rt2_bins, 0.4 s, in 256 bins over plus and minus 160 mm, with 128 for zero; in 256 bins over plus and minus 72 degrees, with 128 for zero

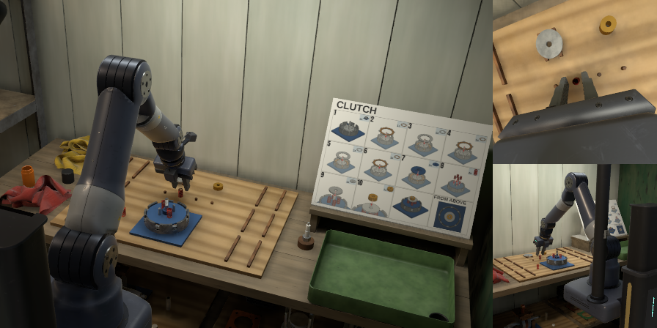R 610 21 52, 42 -1 -91, -1 -100 1, 28. Base. Camera -720 -532 938, 84 23 -49, 29 -95 6

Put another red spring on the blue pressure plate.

0 128 128 116 128 128 128 191 128 128 128
